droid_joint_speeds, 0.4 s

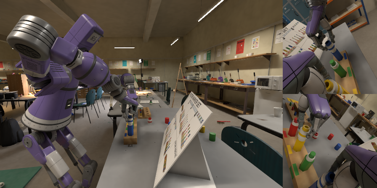R joints -33 137 44 120 75 -25 36, 475 -85 951, 0 1 -100, 66 75 1, 13, tips 15 28 124, 15 69 125, 6 44 63, -10 42 56. L joints 104 55 -82 123 77 -54 7, 442 73 952, 2 -1 -100, -47 88 -2, 15, tips 15 -26 124, 15 -66 125, 7 -45 63, -10 -43 56. Torso joints 421. Base. Camera 649 -716 1181, -17 97 -15, 99 17 -1

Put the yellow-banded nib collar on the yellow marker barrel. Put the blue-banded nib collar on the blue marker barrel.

[-0.01, 0.00, 0.00, -0.01, -0.01, 0.00, 0.00, 1.00, 0.000, 0.000, 0.000, 0.000, 0.000, 0.000, 0.000, 0.000, 0.000, 0.000, 0.000, 0.000, -0.01, 0.00, 0.00, -0.01, -0.01, 0.01, 0.00, 1.00, 0.000, 0.000, 0.000, 0.000, 0.000, 0.000, 0.000, 0.000, 0.000, 0.000, 0.000, 0.000, 0.000, 0.000, 0.000, 0.000]
